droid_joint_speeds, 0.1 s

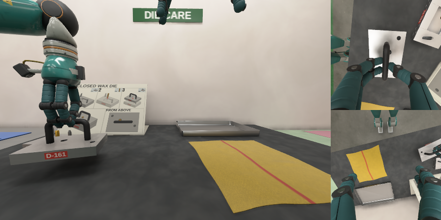R joints 133 39 -62 76 114 -115 -15, 440 -12 357, 0 0 -100, 0 100 0, 126, tips 0 -75 146, 12 74 147, -12 74 147. L joints 80 85 -45 117 -80 98 77, 425 297 124, 0 -1 -100, 92 40 -1, 8, tips 0 12 144, 12 -13 146, -12 -13 145. Torso joints 437. Base. Camera 195 15 178, 98 16 -10, 16 -99 0

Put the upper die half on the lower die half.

[0.00, 0.00, 0.00, 0.00, 0.00, 0.00, 0.00, 0.00, 0.000, 0.000, 0.000, 0.000, 0.000, 0.000, 0.000, 0.000, 0.000, 0.17, -0.02, 0.02, -0.65, -0.08, 0.32, -0.81, 1.00, 0.000, 0.000, 0.000, 0.000, 0.000, 0.000, 0.000, 0.000, 0.000, 0.000, 0.000, 0.000, 0.00]
